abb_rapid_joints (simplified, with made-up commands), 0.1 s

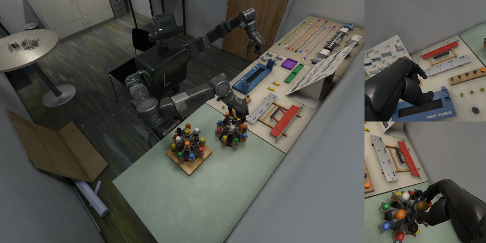R joints 115 23 -89 88 -93 66 -149, 561 4 215, 0 -1 -100, 79 61 0, 21, tips 16 29 124, 24 64 125, 6 66 125, -10 40 65, -21 39 59. L joints 126 89 -79 115 94 -89 40, 400 398 279, 3 -20 -98, -99 -15 0, 21, tips 15 -22 124, 15 -72 126, 6 -43 74, -10 -40 66, -21 -39 59. Torso joints 202. Base. Camera 788 -553 913, -46 40 -80, 71 70 -6
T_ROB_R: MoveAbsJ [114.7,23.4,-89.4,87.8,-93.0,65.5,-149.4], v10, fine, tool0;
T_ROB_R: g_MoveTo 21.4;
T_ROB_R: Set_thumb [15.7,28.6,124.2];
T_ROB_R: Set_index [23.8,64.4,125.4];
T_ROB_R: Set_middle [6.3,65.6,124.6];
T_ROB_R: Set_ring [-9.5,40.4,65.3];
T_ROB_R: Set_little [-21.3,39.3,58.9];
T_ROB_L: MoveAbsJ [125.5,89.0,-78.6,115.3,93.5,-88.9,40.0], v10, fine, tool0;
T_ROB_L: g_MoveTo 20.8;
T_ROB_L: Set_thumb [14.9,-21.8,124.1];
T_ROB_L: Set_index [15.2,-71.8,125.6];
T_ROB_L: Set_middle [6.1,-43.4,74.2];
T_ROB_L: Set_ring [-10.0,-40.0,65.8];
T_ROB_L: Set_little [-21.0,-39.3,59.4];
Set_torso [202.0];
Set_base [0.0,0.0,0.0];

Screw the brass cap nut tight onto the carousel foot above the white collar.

T_ROB_R: MoveAbsJ [119.1,19.4,-94.3,90.0,-101.4,73.3,-119.8], v200, fine, tool0;
T_ROB_R: g_MoveTo 5.7;
T_ROB_R: Set_thumb [15.9,39.3,121.3];
T_ROB_R: Set_index [22.6,59.1,123.6];
T_ROB_R: Set_middle [6.1,62.3,123.9];
T_ROB_R: Set_ring [-9.5,40.2,62.6];
T_ROB_R: Set_little [-21.1,39.2,56.7];
T_ROB_L: MoveAbsJ [125.5,89.1,-78.6,115.3,93.5,-88.9,39.9], v10, fine, tool0;
T_ROB_L: g_MoveTo 20.4;
T_ROB_L: Set_thumb [15.0,-22.1,124.1];
T_ROB_L: Set_index [15.1,-71.5,125.6];
T_ROB_L: Set_middle [6.6,-43.9,74.3];
T_ROB_L: Set_ring [-10.0,-40.0,65.7];
T_ROB_L: Set_little [-21.5,-39.3,58.8];
Set_base [-0.1,-0.1,0.0];
